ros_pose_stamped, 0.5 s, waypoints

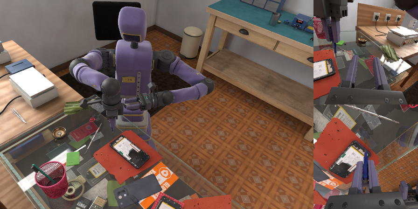R 445 -81 108, 1 -2 -100, -99 -12 -1, 9. L 338 -22 103, 26 -97 0, -97 -26 0, 28. Camera 1036 -11 788, -71 11 -69, 7 99 9
right_pose: {position: {x: 0.4449, y: -0.0810, z: 0.1079}, orientation: {x: 0.747, y: -0.664, z: 0.009, w: 0.002}}
right_gripper: {position: 0.0090}
left_pose: {position: {x: 0.3379, y: -0.0224, z: 0.1031}, orientation: {x: 0.561, y: -0.430, z: 0.561, w: 0.431}}
left_gripper: {position: 0.0277}

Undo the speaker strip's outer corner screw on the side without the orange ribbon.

right_pose: {position: {x: 0.3757, y: -0.0662, z: 0.1179}, orientation: {x: 0.348, y: -0.937, z: 0.004, w: 0.006}}
right_gripper: {position: 0.0004}
left_pose: {position: {x: 0.3375, y: -0.0215, z: 0.1029}, orientation: {x: 0.562, y: -0.430, z: 0.562, w: 0.429}}
